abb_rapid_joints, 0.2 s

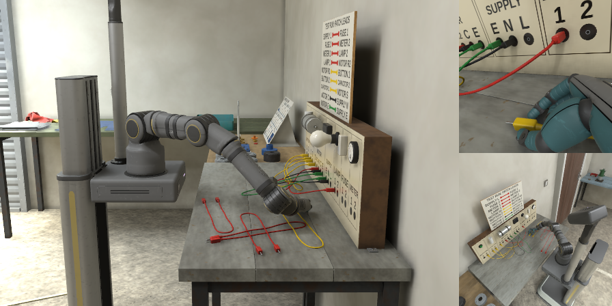R joints 38 80 6 52 -117 -73 121, 564 -113 9, -14 84 -53, 99 16 0, 7, tips 13 25 103, 13 53 104, 5 36 62. Torso joints 562. Base. Camera 371 -1550 499, -1 98 -21, 100 1 0
MoveAbsJ [37.8,79.7,6.5,51.7,-117.2,-73.1,121.5], vmax, fine, tool0;
g_MoveTo 6.7;
Set_thumb [13.0,25.4,103.2];
Set_index [13.3,53.0,104.1];
Set_middle [5.0,36.4,62.0];
Set_torso [561.7];
Set_base [0.0,0.0,0.0];

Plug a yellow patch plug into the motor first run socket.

MoveAbsJ [37.7,79.9,6.4,51.5,-117.2,-73.1,121.5], vmax, fine, tool0;
g_MoveTo 13.8;
Set_thumb [12.8,21.7,104.7];
Set_index [12.7,57.8,104.9];
Set_middle [5.4,36.7,62.6];
Set_base [0.0,0.2,0.0];
